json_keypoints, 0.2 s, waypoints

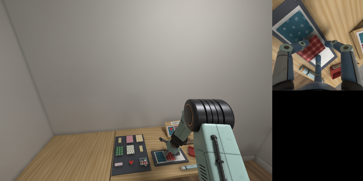R 455 -261 43, 33 -12 -94, 14 -98 17, 51, tips 0 -36 147, 26 15 145, -29 20 147. Base. Camera 58 175 739, 87 -35 -34, -37 -93 0
{"arm": {"points": [415.2, -247.5, 155.1, 449.6, -226.5, 36.6, 459.6, -296.2, 48.6], "thumb": [0.0, -35.6, 146.5], "index": [26.0, 15.4, 145.2], "middle": [-29.5, 19.6, 146.8]}, "base": [0.0, 0.0, 0.000]}

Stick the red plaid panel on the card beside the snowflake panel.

{"arm": {"points": [419.4, -249.2, 150.6, 454.8, -235.4, 33.3, 462.7, -290.6, 42.9], "thumb": [0.0, -31.2, 145.5], "index": [26.2, 15.4, 145.1], "middle": [-25.6, 15.1, 145.3]}, "base": [-0.2, -0.1, 0.000]}
